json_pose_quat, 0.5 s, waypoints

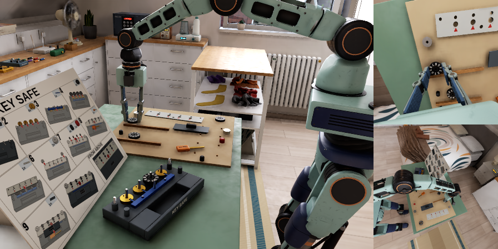R 694 74 39, 0 -1 -100, -95 -31 0, 37. Base. Camera 120 995 476, 33 -86 -40, -92 -38 5
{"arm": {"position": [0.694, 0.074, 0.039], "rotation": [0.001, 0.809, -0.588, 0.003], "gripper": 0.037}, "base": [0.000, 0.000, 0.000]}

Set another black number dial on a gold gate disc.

{"arm": {"position": [0.650, 0.133, 0.115], "rotation": [0.000, 0.787, -0.617, 0.000], "gripper": 0.027}}
